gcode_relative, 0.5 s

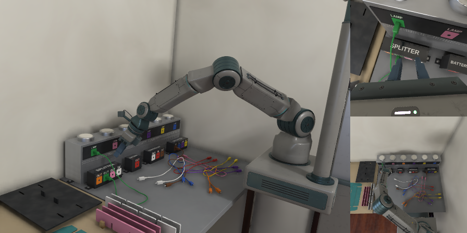R 667 369 134, 48 20 -86, 36 -93 -1, 30. Camera -154 1229 573, 53 -82 -22, -83 -55 8

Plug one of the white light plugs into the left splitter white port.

G91 G1 X-48.7 Y-76.0 Z-33.4 A-0.6 B0.3 C30.6 S29.9
